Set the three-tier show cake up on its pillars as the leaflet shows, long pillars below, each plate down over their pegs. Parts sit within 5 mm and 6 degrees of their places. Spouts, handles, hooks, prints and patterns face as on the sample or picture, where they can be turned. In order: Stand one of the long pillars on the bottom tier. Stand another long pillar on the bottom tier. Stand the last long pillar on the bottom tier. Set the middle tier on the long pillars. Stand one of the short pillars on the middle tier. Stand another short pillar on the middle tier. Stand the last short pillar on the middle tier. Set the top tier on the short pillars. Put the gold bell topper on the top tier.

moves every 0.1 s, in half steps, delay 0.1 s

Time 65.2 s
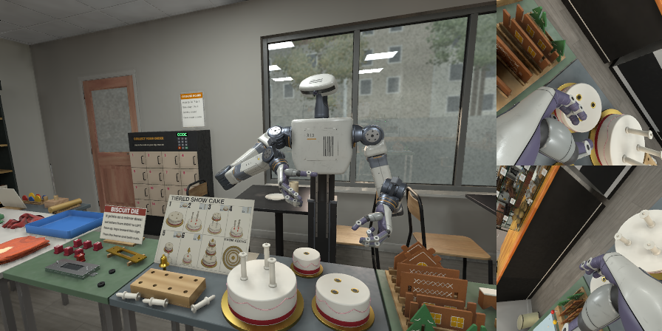C509 R554557459579519442442554439096t515488623i521606624m504606625r487607622l472604602e477565557 L593595450406533494473437573029t515476625i524432625m507431625r490460566l479461560e666603538

R534534503503492508500e499480482
R528532502503494508500e498482484
R522528503503496507500e498486486
R516522502501496506500e498488490
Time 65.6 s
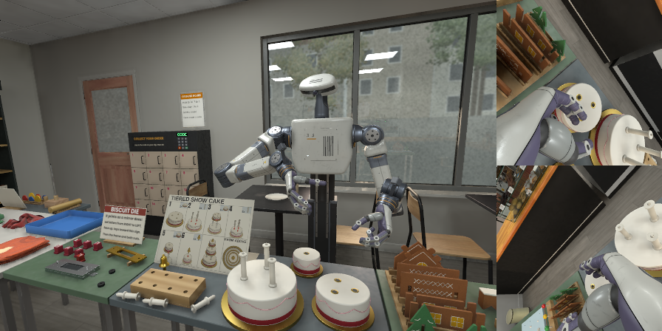C509 R560564459581524446442552437096t515488623i521606624m504606625r487607622l472604602e476561554 L593595450406533494473437573029t515476625i524432625m507431625r490460566l479461560e666603538

R512518504501496504500e497490493
R508512503501498504500e499492494
R506508501e501494494
hold
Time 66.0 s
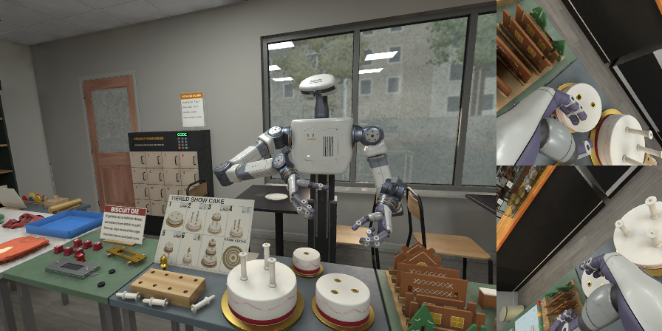C509 R562567460581527447442550436096t515488623i521606624m504606625r487607622l472604602e476560552 L593595450406532494473437573029t515476625i524432625m507431625r490460566l479461560e666603538

R500502500
hold
hold
hold
Lt507496500i500493501m500498501
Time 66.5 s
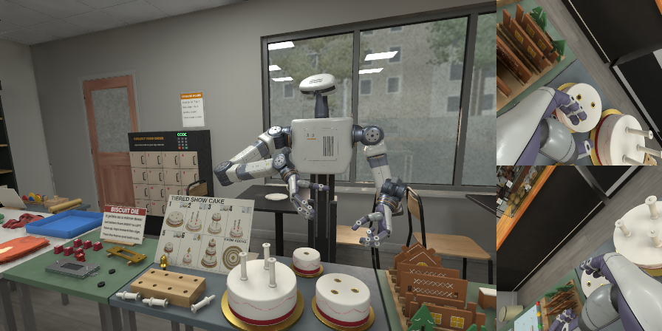C509 R562567460581527448442550436096t515488623i521606624m504606625r487607622l472604602e476560552 L593595450406533494473437573029t515476625i524432625m507431625r490460566l479461560e666603538

Lt532482496i501477500m500483504r500503508l500500502
Lt548462482i503444487m499450500r498485541l499497521
Lt542447466i502438475m498433487r493438552l490470543
Lt513442457i501458477m498440475r493403525l483432532
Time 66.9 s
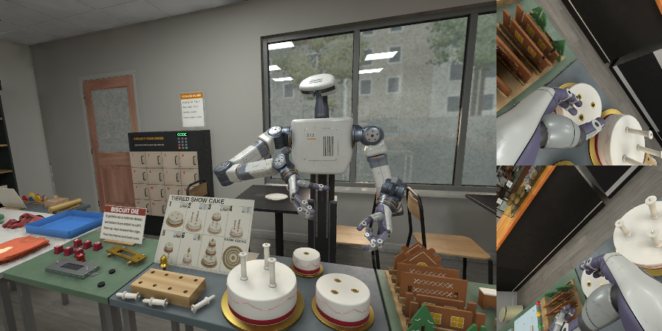C509 R562567460581527448442550436096t515488623i521606624m504606625r487607622l472604602e476560552 L593595450406532494473437573045t565440608i527378615m506382626r488443610l478457585e666603538

Lt490455465m498466478r495418494l482422501
Lt489477481i500492492l487448482
Lt491491494m500495494l498480485
Lt495498500i500496496m500498497r500492492l501495494
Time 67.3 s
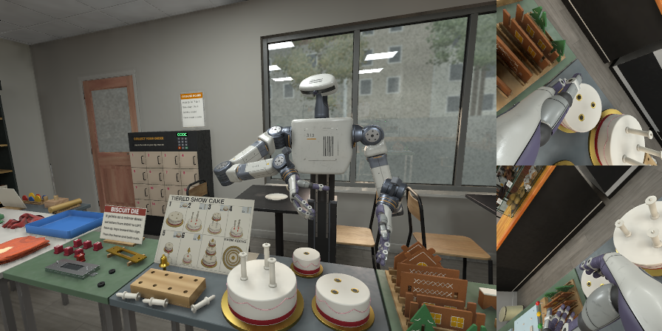C509 R562567460581527448442550436096t515488623i521606624m504606625r487607622l472604602e476560552 L593595450406532494473437573029t559397574i527358598m504348604r483362604l459379587e666603538

Rt509505502i500504498m500501500
Rt540530500i501512494m500511498r500505499l500501499 Lt500500501
Rt558560485i504528483m500526493r498515494l497504497 Lt500499500l500500501
Rt546583464i505535474m500534486r497523488l493512491 Ll500499500
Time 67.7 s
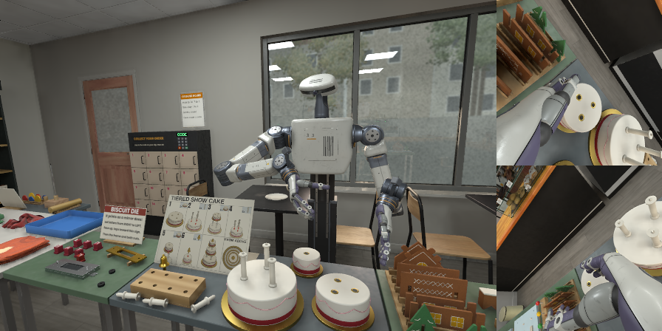C509 R562567460581527448442550436087t556516623i522617619m504619623r487613620l472604603e476560552 L593595450406532494473437573030t557396575i527356597m504347602r483355598l460378585e666603538

Rt504585453i505528477m500528485r496526484l489517485 Lt501500500
Rt482558465i502513487m501516488r497516489l491515485 Lt499500500
Rt479529482m501510491r498513488 Lt499500500
Rt491509494i500503496m500507493r499508492 Lt498499500
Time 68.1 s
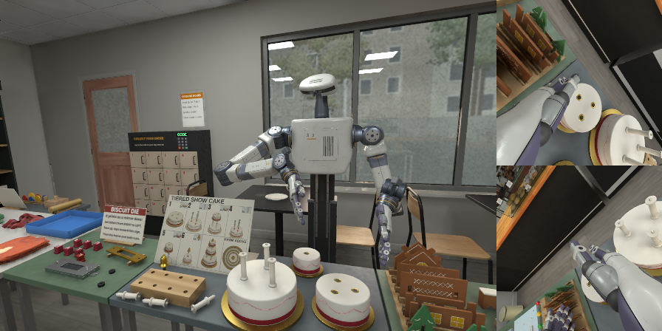C509 R562567460581527448442550436029t561601576i526641600m505649606r483639603l462619590e476560552 L593595450406532494473437573030t557397574i527356597m504347602r483355598l460377585e666603538

Rt495503499i501503496 Lt499500500
Rt497501501r500502498e509522505 Lt499499500
R502500500t498501500e527552512
Re540572516
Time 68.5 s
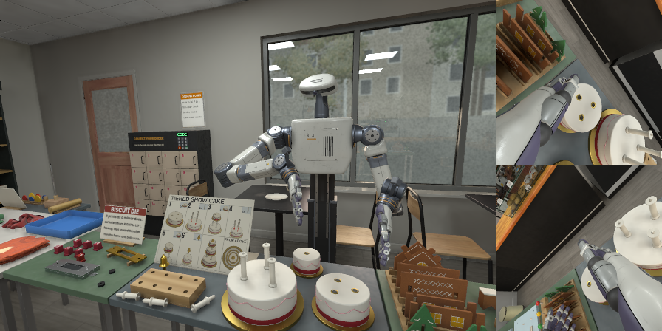C509 R562567460581527448442550436029t556604575i527641600m504653602r482645598l461620589e479565553 L593595450406533494473437573029t555396574i527356597m504347602r483355598l460377585e666603538

Re548576517
Re556574518
Re564572518
R500500500500500500500t501500500e570570516
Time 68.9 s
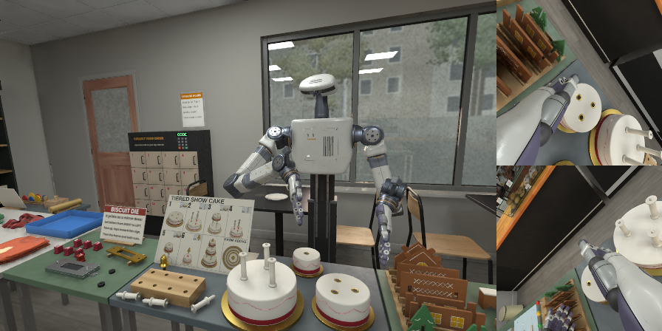C509 R562567460581527448442550436028t556604574i527641600m504653602r482645598l461620589e490580557 L593595450406532494473437573029t555396574i527356597m504347602r483355598l460377585e666603538

Re577566515
Rt499500500e585562515
Rt497501500e593556512
Rt496501500e584544508
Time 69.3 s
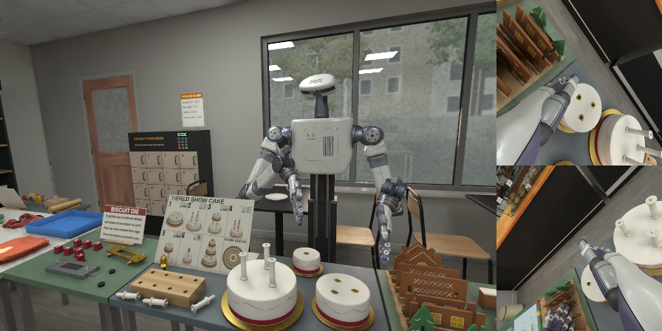C509 R562567460581527448442550436028t556604574i527641600m504653602r482645598l461620589e508593560 L593595450406533494473437573029t555396574i527356597m504347602r483355598l460377585e666603538

R500502500t499500500
hold
hold
R500500500
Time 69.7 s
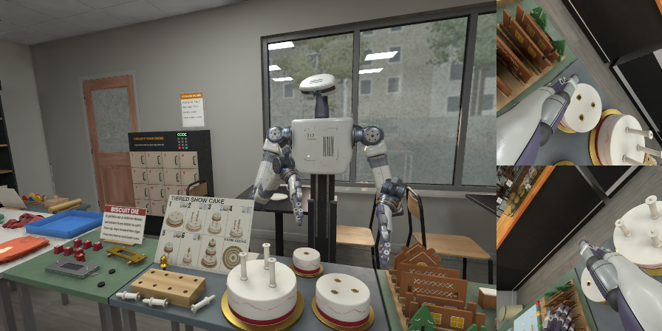C509 R562568460581527448442550436028t555604574i527641600m504653602r482645598l461620589e513596560 L593595450406533494473437573029t555396574i527356597m504347602r483355598l460377585e666603538

hold
R502510498 L496506497
R505528495 L489518492
R508552489 L481530489
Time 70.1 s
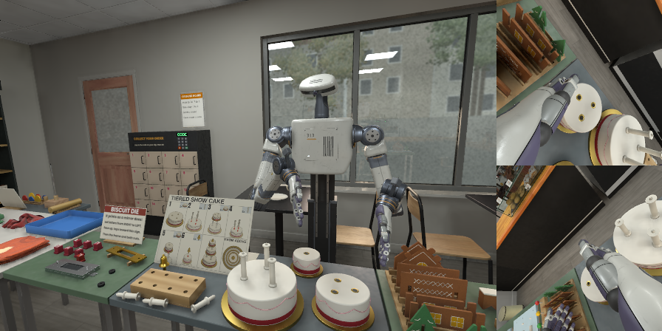C509 R563570460581527448442550436028t555604574i527641600m504653602r482645598l461620588e514597561 L592596450406532494473437573029t555396574i527356597m504347602r483355598l460377585e665603538

R510572485 L476540486
R511586483 L474544484
R513588484 L474548484e486502498
R512588486 L476550486e505496493
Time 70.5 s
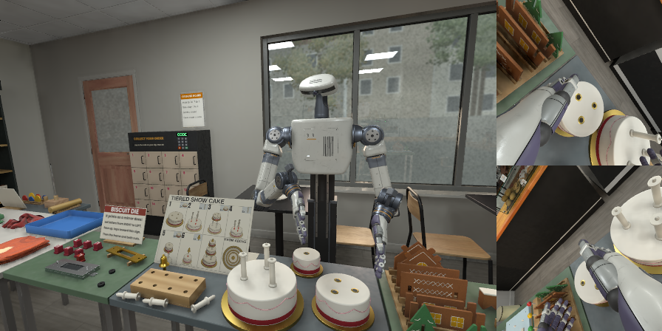C509 R565587456581527448442550436028t555604574i527641600m504653602r482645598l461621588e517600568 L587606447406532494474437573029t555396574i527356597m504347602r483355598l460377585e662604538

R512588486 L482548487e514494490
R513588484e499502510 L490544488
R511588483l499502497e490498502 L494542489
R504580484e498500500 L493538491
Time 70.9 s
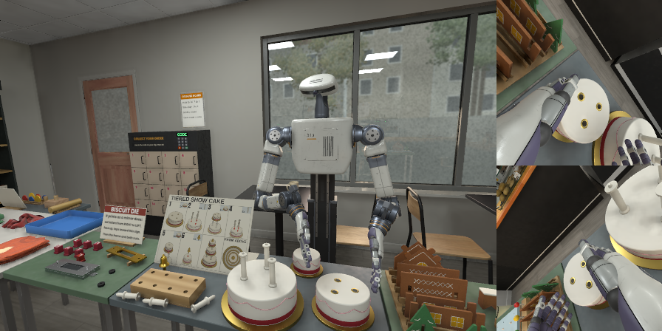C509 R568606453581527448442550436028t555604574i527641600m504653602r482645598l461621588e518601571 L584615444406532494474437573029t555396574i527356597m504347602r483355598l460377585e663604536

R504570486 L493534495
R504562486 L492528497
R502556488 L490522499
R504548488 L488514498
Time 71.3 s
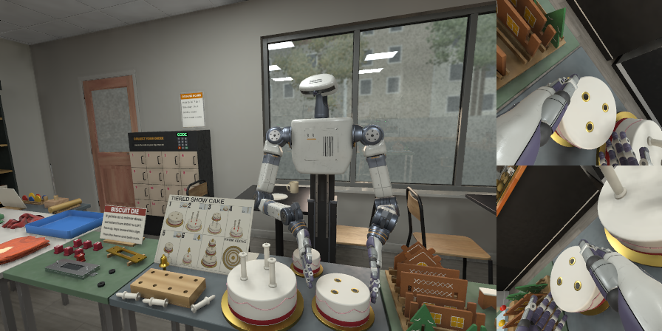C509 R568620450581527448442550436028t555604574i527641600m504653602r482645598l460620588e520601570 L582622443406532494474437573029t555396574i527356597m504347602r483355598l460377585e661604537

R507534491 L488506500
R513520492 L488500502
R517510494 L487500504e501498494
R519502497 L485500504e509496491
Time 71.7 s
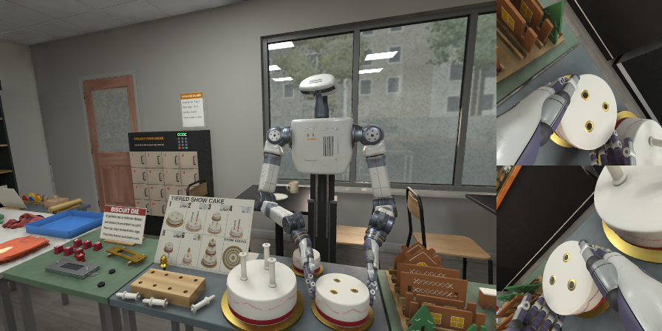C509 R570625448581527447441550436030t555604574i527643598m504654602r482645598l460620588e523602569 L580622443406533493473438573031t555396574i527355595m504345600r483355598l460377585e660604537

R523500497i499501498 L483500504i500501501e510496489
R525500496 L483500504e505498493
R525500496i499500500 L481500505i500503504r500501501e499500496
R525500498i499499501m500497504 L481500505
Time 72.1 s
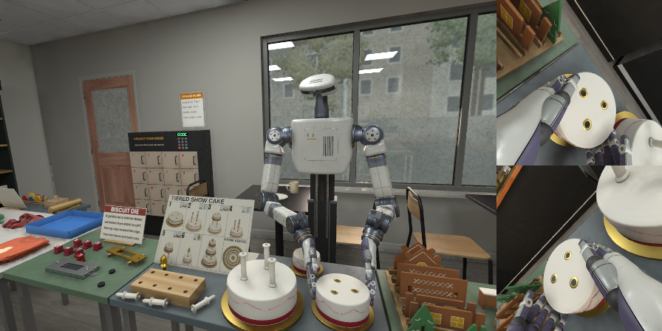C509 R573625447579528446439549437033t555604574i527647593m504656598r482646596l460620588e527602569 L579622443406534492471438573034t555396574i527352591m504342596r482353595l460377585e661604535

Ri499498502m500496505r500499501 Li500506507r500503503
Ri499497502 L485500506i500508509m500505507r500504504
Ri499497503m500495507r500498502 Lm500506508
Ri499497503m500494507r500497503 Li501507508m500507509r500503504
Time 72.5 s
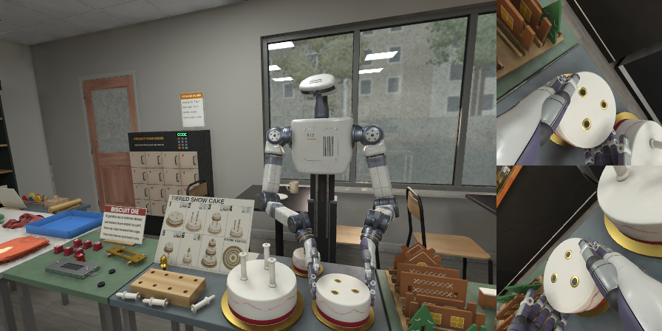C509 R573625447579529445439549438033t555604574i527647592m504657597r482647595l460621588e528603569 L578623443407535491470439573033t555396574i527352591m504342596r482353595l460377585e661604535

R516488498i499497502 L485488506i501507508m500509511r500503504
R516470498i499497502r500497504 L485468506i501507509m500510512
R516444498i499498501m501492509e478492485 L485444506i501508509m500511513r500504505
R516422500i500498501m501491510r500496504e461484474 L485424506i501508510m500512513r500505506
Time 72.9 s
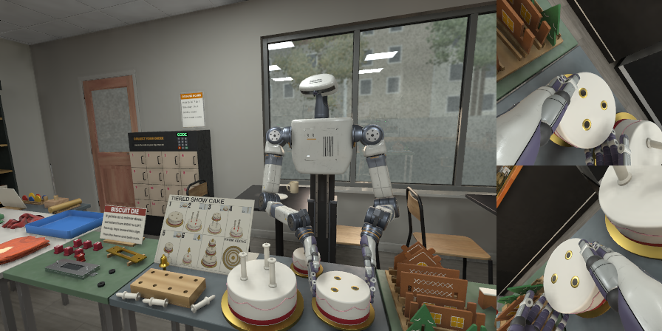C509 R573620447578529445439549439033t555604574i526647592m504657598r482646596l460621588e527602568 L579617443407535491469438573032t555396574i527353592m504343598r482354596l460377585e661604534

R518410501i500498500m501490510r501496504e456480467 L483412506i501509510m501512513
R518408499m502490511r501496504l500502497e453474463 L483410508i501509510m501512512
R518408499i501499500m502490511e456472459 L483410508i500510511
R518406499i501497502m502488513r501496505e462472458 L483410508m500511511
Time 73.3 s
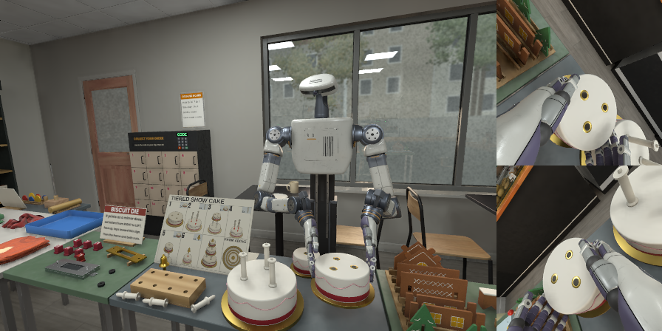C509 R573602447578530445438550439034t555604574i526648589m503657597r481647594l461621588e518598562 L578599443407535490469439573030t555396574i527356596m505346601r482356599l460377585e659602528

R518404501i501496504m502487514e468472459 L483410508m500511511
R516404500m502486515e478474460 L481410507
R508410503497494493500i501496506m503486516r502494507e485478465 L473414508501512508500r501502502
R497414506497496493500i501495506m503485516r502494507e486480472 L460420510503516508500i500508508
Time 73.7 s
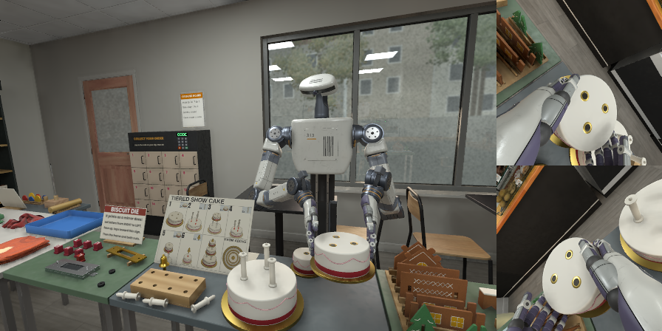C509 R572584447577530444437550440033t555604574i527647590m504657597r481647595l461621588e514593555 L578580443407535490469439573029t555396574i527357597m505346601r482356599l460377585e656599519

R483424508497500493500i501495507r502494508e482484483 L443430514503518507500r501501501
R468438509497502493500i501495507r502494507e479488495 L427442515501522506500r500501501e474470442
R458456512495506493500i501495507m502484516e475494506 L416462518501526506500m499511511r500501501e482468447
R454472513495506493500i500495507m502484516r502494507 L413478517503528508500m499511512r500501501e476474458
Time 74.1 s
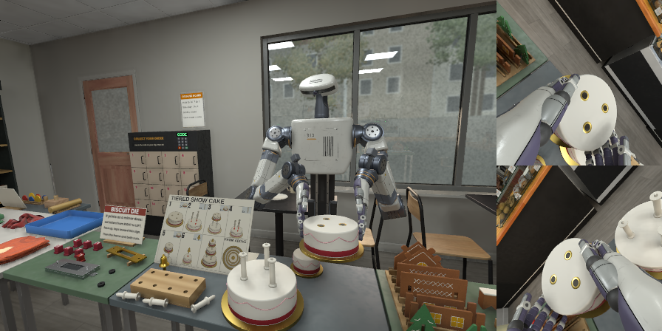C509 R561572449572530437432550446032t555604574i527646593m504655600r482645598l461621588e509591553 L567569445407536498475439576030t555396574i527356596m505346601r483356598l460377585e652592507

R452486513495508493500i500495507m502484515r502496505 L410490521505528509500i500509509m499512512e477474462
R450492513495508493500i500495506m502484515r502496504 L408496523505528509500e479472465
R452494511497508493500i500495507 L408498521503528507500i500510510m499512513e481470463
R450494511497506495500i500494507m502484515r502496504 L408500521503528507500m499513513e475470466
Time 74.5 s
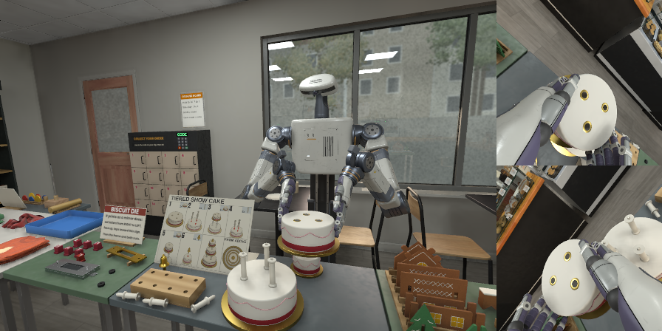C509 R546570452563530428425550456031t555604574i527645594m504654601r482644598l461621588e504591559 L552567447407536511485439578031t555396574i527355595m505345600r482355598l460377585e648586498

R450496509495506495500i500493508r502496503 L408500521505528509500i500511511e475466464
R448496508495508493500i500495506 L408500523505528509500m499512512r500501501e477460462
R450496507495508493500i500493507m502483515 L407498525503528508500i500511511m499513513e476454460
R448496507495508493500i499494507m502483516r501496504 L407498525503528507500e467454463
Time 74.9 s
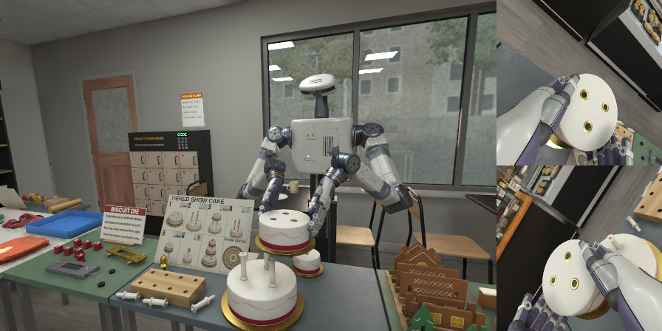C509 R531570455553530421420549466031t555604574i528645595m505654601r483644598l461621588e500591564 L536568449409536523496439579030t555396574i527355595m504345601r482356598l460377585e644577490

R453500505495506495500i499494507 L414502524505526507500i500512511m500514513e455468477
R459508502495504495500i499492508 L420508522505526507500i500512512e449482492
R476514498495500493500 L436516523505522509500m500514513r501500500
R499522496 L460522522i500512512r500499499
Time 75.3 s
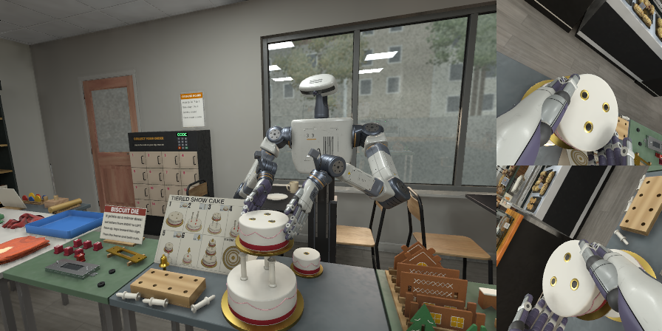C509 R519572456544530415417549474030t555604574i527644596m505654602r483644598l461621588e497591570 L523570450412536532504439579030t555396574i526356596m504346601r482356598l460377585e636572486

R515520494 L479520521i501512512
R519508493i499492508m502483515 L483510520m501514514
Rr501497504 Li501512512
hold
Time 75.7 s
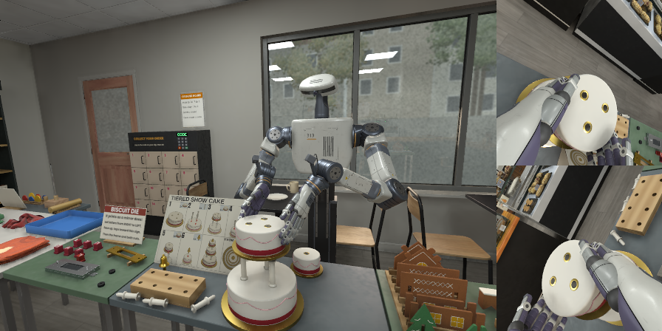C509 R518575457544530415417549475029t555604574i527643596m505653602r483643599l461621588e498592572 L523573450412535532504439579030t555396574i527356596m504346601r482355597l460377585e636573487

Ri498492508 Lm500515514
Li501513512
Ri499492509m501484514r501498502
Ri499492509r501499501 Lm500515514
R519502493i499492508 L483504522
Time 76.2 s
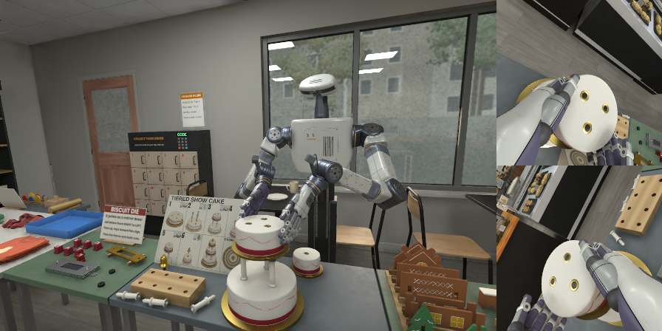C509 R518575457543530415417549475029t555604574i527644597m504653602r482643599l461621588e498592572 L523573450412536532504439579029t555396574i527357597m504347602r482355597l460377585e636573487

R519510493497490493500m502485514 L481512521507512505500
R519514493r501499501 L481516521
R520514491r501500501 L481516521507512505500i500512511
R520512491i499492509r501500501 L483514522
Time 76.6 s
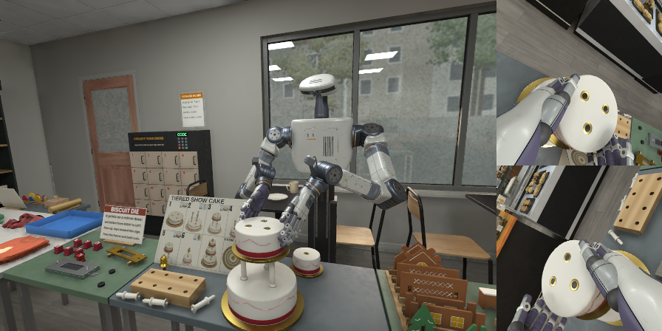C509 R518578457543531415417550476030t555604574i526644596m504653602r482644599l461621588e499593573 L522575450413536533504438579029t555396574i527357597m504347602r482355597l460377585e635574488

R519510493r501499501 L483510522
R519508493i500491510m503484515r502496504 L483510522
R519508493r501499500 L483510522
R520504491m503484515 L483508522
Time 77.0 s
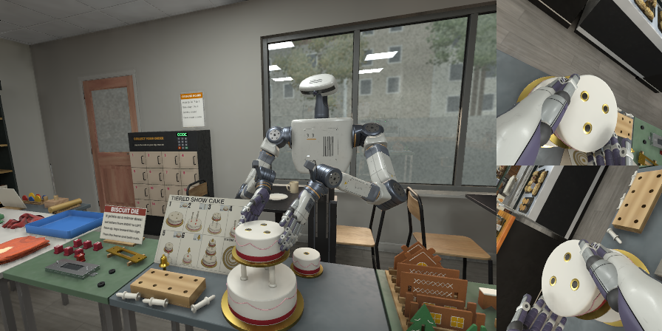C509 R518581457543531415417550476030t555604574i527644597m504653602r483643600l461621587e499593574 L522578450413536533504438579029t555396574i527357597m505347602r482355597l460377585e636574489

Rr500501498
Ri498492508r500501498
Rm501485514r499501497 Li499512512
Rr499501497
R515500492i497492508m501485513r499501496 L485502518i499511512
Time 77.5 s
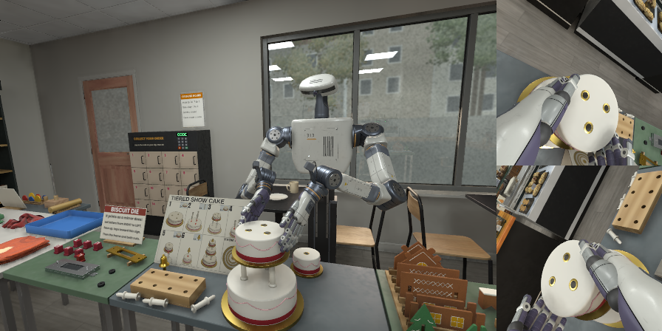C509 R518581457543531415416549476029t555604574i528643597m505653603r484643600l460622587e499593574 L523578450413537533504439579029t555396574i528357597m505347602r482355597l460377585e636575489

R511500496m500485513r498501496 L490502513m499514514
R506500499m500486513r499501497 L495502507i499510511
R504502501r500501500l500501499 L497502506i499510510m498513512
R499502504m501488511l500500499 L497502504i499509509m498513512
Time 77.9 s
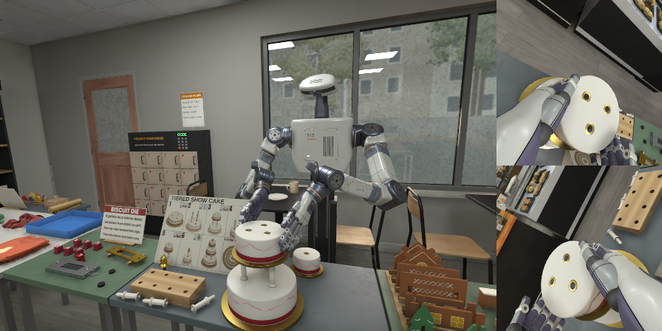C509 R517581458544530415417550475027t555604574i527641599m505651605r482645596l460622587e498593576 L524578449413536534505438578025t555396574i527361602m505351607r482355597l460377585e637575488

R497500506i497495505 L500502502507508505500m499509508
R495500507l500501498 L504502499i499506504m499506505
R493500509e479490517 L511500494i499504502
R492498513i499497502m500494505e479488519 L516500490i499502500m499502502
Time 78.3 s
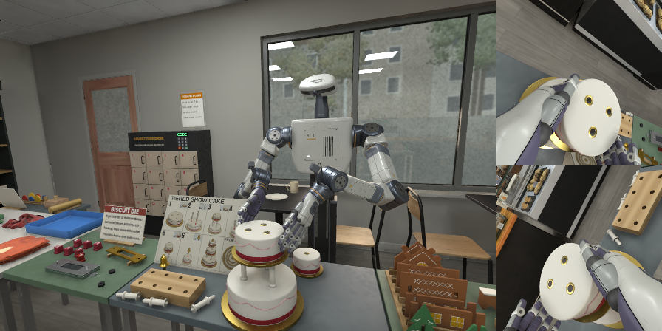C509 R515581460546529416418551473022t555604574i525637604m505645610r483645598l460623585e496592579 L526578447413534536508437577019t555396574i526367608m504356612r482355597l460377585e638575488

R490496515i501504496m500498502e483490520 L518498490i500499497m499500500
R492496513i502507493m499501499e490494515 L513498494i500497495m501495495
Rm499506495e495498507 L508500497i501494493m501493493
Rm499508492 L502500498i501491492m501492492
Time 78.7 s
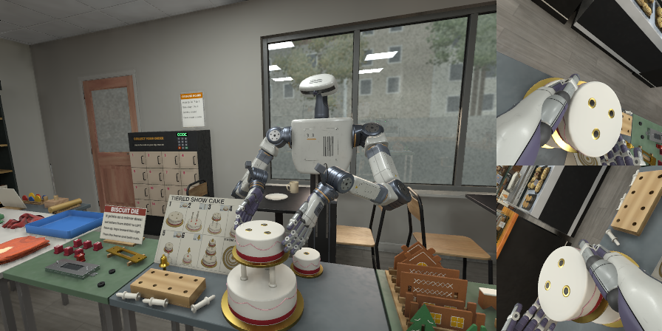C509 R514581462548528417419551471025t555604574i526642598m505645610r483645598l460623585e493591582 L528578446413533538509436576022t555396574i526365604m504353608r482355597l460377585e640574488

Ri501501499m500508492 Li501492493m500494494
R498500500
hold
Rm500501499
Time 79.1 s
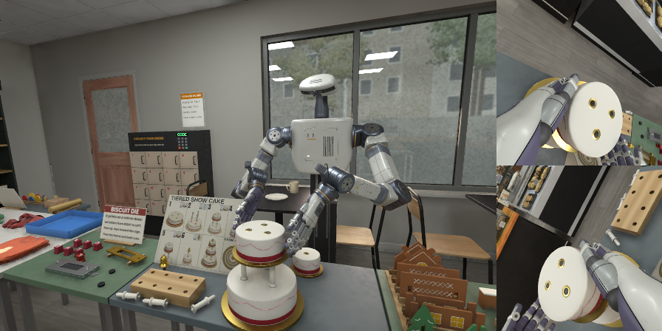C509 R513580462548528417419551471029t555604574i527643597m504653603r483645598l460623585e493591582 L528578446414533538510436576029t555396574i527357597m504347602r482355597l460377585e640574488

R498500500
hold
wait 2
R502486514 L514486504
R504470529 L529468510
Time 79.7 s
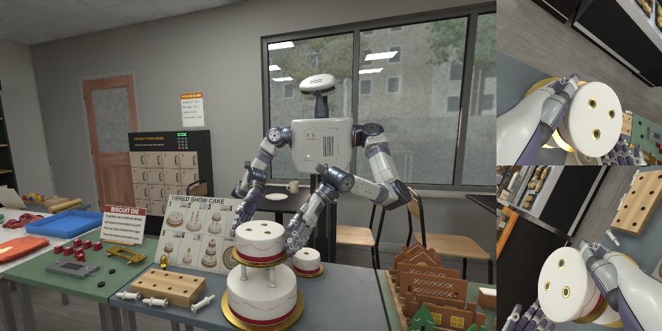C509 R513580463548528417419551471030t555604574i527643597m504653602r483645598l460623585e493591582 L529577446414533538510436576029t555396574i527357597m504347602r482355597l460377585e641574488

R509450546 L546448517
R512436558 L557430523e548484487
R501424561 L560416521
R484420554 L550406518
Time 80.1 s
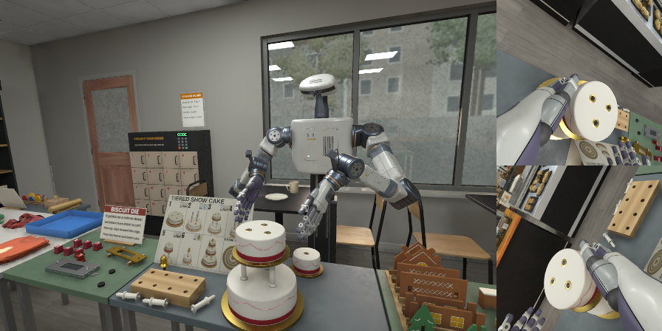C509 R514567474548528417419551471030t555604574i527643597m504653602r483645598l460623585e489588586 L540563450413533538509436576029t555396574i527357597m504347602r482355597l460377585e650571485

R455426532e451458505 L531400511
R426436509 L514394504
R410440497 L502394502
R410444493 L498404502
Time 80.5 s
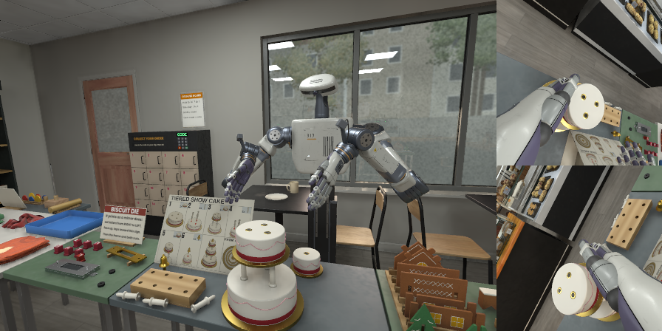C509 R501552478548528417419551471030t555604574i527643597m504653602r483645598l460623585e479579587 L545541452413533538509436576029t555396574i527357597m504347602r482355597l460377585e649562479

R416446494 L500424500
R424450495 L502448500
R440462495 L500474498
R458474496
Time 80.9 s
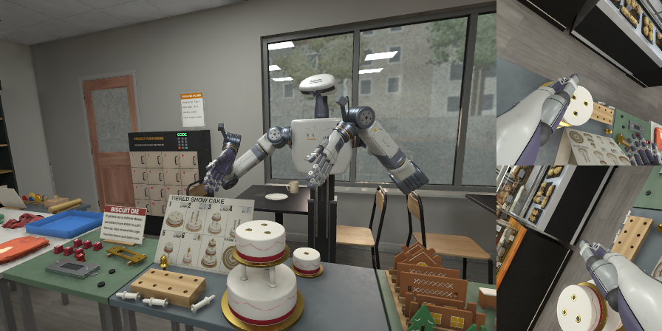C509 R485542477548528417419551471030t555604574i527643597m504653602r483645598l460623585e473571586 L545529452413533538509436576029t555396574i527357597m504347602r482355597l460377585e646554476

R480488497 L500502500
hold
hold
hold
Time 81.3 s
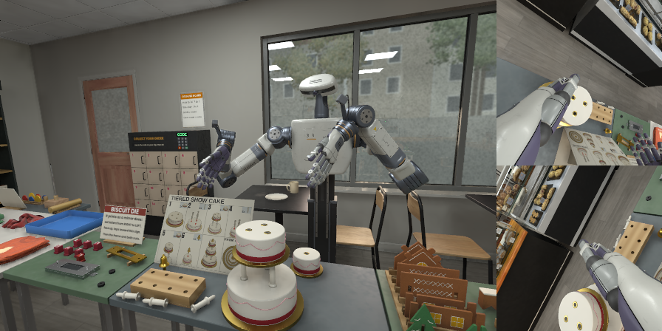C509 R482541477548528417419551471030t555604574i527643597m504653602r483645598l460623585e472570586 L545529452413533538510436576029t555396574i527357597m504347602r482355597l460377585e646554476

hold
hold
L498500500
R502502498 L498500500
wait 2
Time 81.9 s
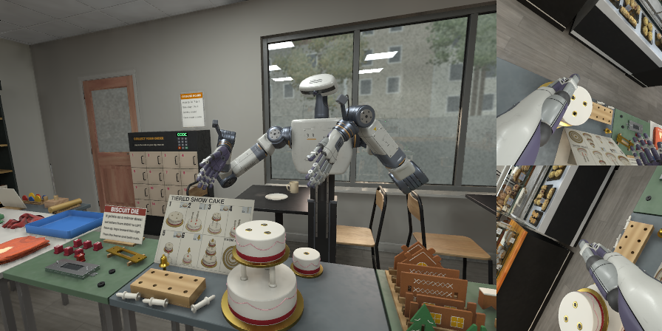C509 R483541477548528417419551471030t555604574i527643597m504653602r483645598l460623585e472570586 L545529452414533538510436576029t555396574i527357597m504347602r482355597l460377585e645554476

hold
Lt503502501i500501501
Lt519519512i499509510m501506506r500509508l500502502
Lt522548530i498517516m502519514r502547523l501518514
Lt500576544i497532523m502534520r506590505l510561515
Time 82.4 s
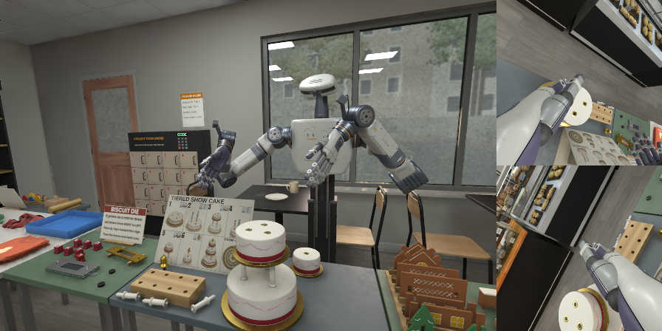C509 R483541477548528417419551471030t555604574i527643597m504653602r483645598l460623585e472570585 L545529452413533538510436576039t573415586i526365607m505355610r483372610l461382590e645554476

Lt456589539i498525516m501535516r507588465l517579484
Lt445570520i499519510m501524508r505552450l514558461
Lt459541503m500514502
Lt483518497m500506500l505502486
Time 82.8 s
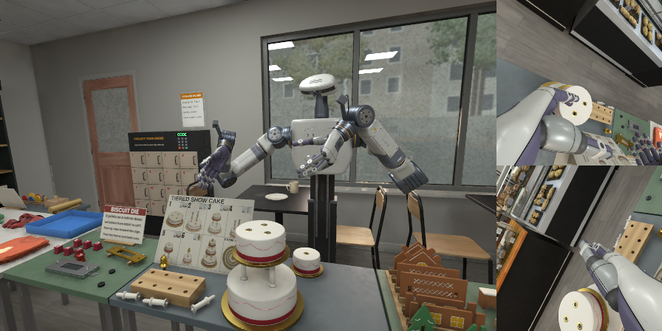C509 R483541477548528417419551471030t555604574i527643597m504653602r483645598l460623585e472570585 L545529452414533538510436576096t525506625i524393624m506391625r490460572l477461566e645554476

Lt491506498r500500494l502500494
Lt494502499l501500496 B500499498
Lr500500498l500500498 B500496493
Ll500500499 B500493484
